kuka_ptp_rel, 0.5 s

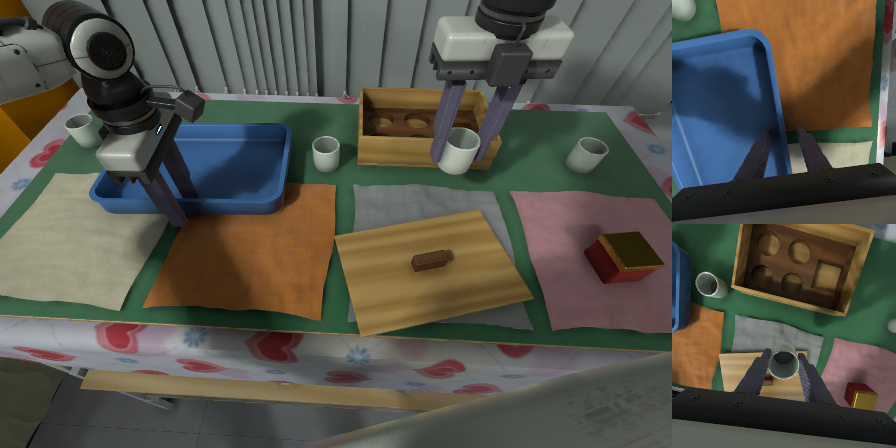R joints 117 51 -111 101 107 -87 57, 462 -264 144, 0 0 -100, -18 -98 0, 49. L joints 92 28 -97 80 93 -84 -53, 536 153 43, 0 0 -100, -97 24 0, 46. Torso joints 397. Base. Head -12 53. Camera 142 -16 459, 58 -13 -80, -22 -98 0

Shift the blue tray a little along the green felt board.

R: PTP_REL {A1 -0.08, A2 6.37, A3 -1.78, A4 -10.56, A5 -2.23, A6 -2.45, A7 -14.23}
R: GRIP(45.2)
L: PTP_REL {A1 0.13, A2 0.03, A3 0.08, A4 0.04, A5 0.10, A6 -0.12, A7 -0.01}
L: GRIP(38.2)
SET_torso({t1 -1.5})
